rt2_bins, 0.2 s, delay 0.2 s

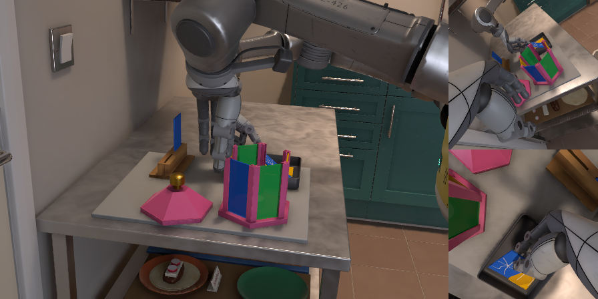R 541 97 77, -78 -9 -62, 61 7 -79, 0, tips 17 40 135, 27 56 136, 6 57 135, -11 46 60. L 513 488 212, 0 1 -100, -26 97 0, 42, tips 14 -22 134, 25 -80 135, 6 -80 135, -11 -80 131. Base. Camera 321 1158 477, 25 -90 -34, -96 -28 4

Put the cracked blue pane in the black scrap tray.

0 128 128 128 128 128 128 236 127 124 127 128 133 128 128 132 128 128 128 128 128 128 128 128 128 128 151 128 128 128 128 128 128 128 128 128 128 128 128 128 128 128
